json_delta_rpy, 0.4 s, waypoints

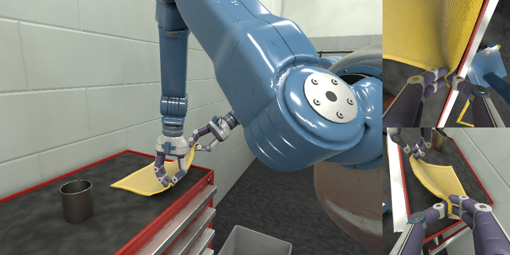R 664 177 105, -1 82 -57, 79 35 50, 0, tips 0 0 143, 12 12 145, -12 13 145. L 508 302 63, 4 6 -100, -53 -85 -7, 0, tips 0 9 145, 12 -5 147, -12 -6 146. Camera -124 415 389, 93 -26 -24, -27 -96 1

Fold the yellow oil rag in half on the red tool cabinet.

{"right": {"position": {"x": -27.6, "y": -31.0, "z": 68.2}, "rotation": {"roll": -6.3, "pitch": 10.7, "yaw": 3.6}, "thumb": {"thumb_x": 0.0, "thumb_y": 20.8, "thumb_z": -14.5}, "index": {"index_x": 0.0, "index_y": -17.4, "index_z": -8.2}, "middle": {"middle_x": 0.0, "middle_y": -17.9, "middle_z": -8.3}}, "left": {"position": {"x": -19.5, "y": -18.9, "z": 96.4}, "rotation": {"roll": -1.4, "pitch": 2.6, "yaw": -5.3}, "thumb": {"thumb_x": 0.0, "thumb_y": -26.4, "thumb_z": -15.7}, "index": {"index_x": 0.0, "index_y": 21.7, "index_z": -11.7}, "middle": {"middle_x": 0.0, "middle_y": 19.6, "middle_z": -9.8}}}
